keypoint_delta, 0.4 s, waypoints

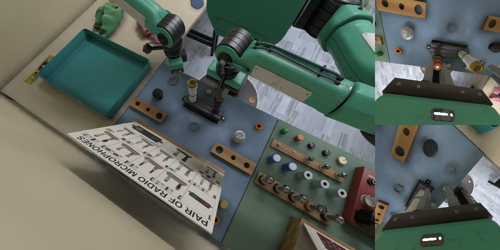R -70 599 445, -1 100 -1, -21 1 98, 40. L 100 541 315, 0 100 0, -84 0 54, 20. Base. Camera 745, -4 94 33, 100 4 0

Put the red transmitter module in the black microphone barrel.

R500500500 L500511501486500507515499489 B500500500
